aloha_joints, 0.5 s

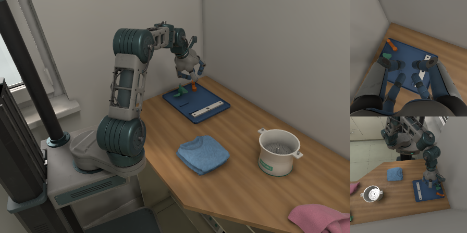R joints 51 -99 28 85 8 37 143, 570 260 175, 41 28 -87, -12 -92 -36, 29, tips 0 -24 157, 24 0 157, 0 24 157, -24 0 157. Torso joints 577. Base. Camera 129 -781 793, 24 76 -60, 93 -36 -8
[0.882, -1.720, 0.494, 1.488, 0.146, 0.645, 2.494, 0.18, 0.000, -0.024, 0.157, 0.024, 0.000, 0.157, 0.000, 0.024, 0.157, -0.024, 0.000, 0.157, 0.577, 0.000, 0.000, 0.000]

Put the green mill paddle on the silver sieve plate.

[0.371, -1.289, 0.741, 1.036, 0.086, 1.207, 2.609, 0.18, 0.000, -0.024, 0.157, 0.024, 0.000, 0.157, 0.000, 0.024, 0.157, -0.024, 0.000, 0.157, 0.578, 0.000, 0.000, 0.000]
